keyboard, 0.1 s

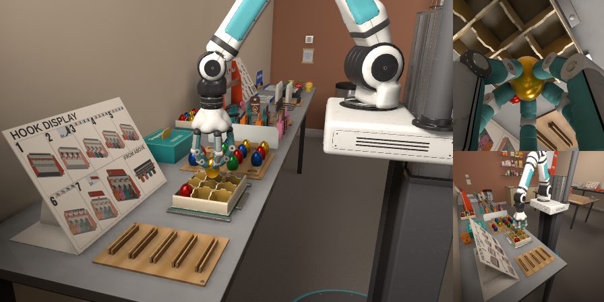R -35 340 923, 1 100 1, -29 1 -96, 28, tips 0 -23 146, 20 -7 146, 13 17 146, -13 18 146, -21 -7 146. Base. Camera 467, 0 32 95, 100 -1 0

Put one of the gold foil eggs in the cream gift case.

> a6 f9 s11 x15
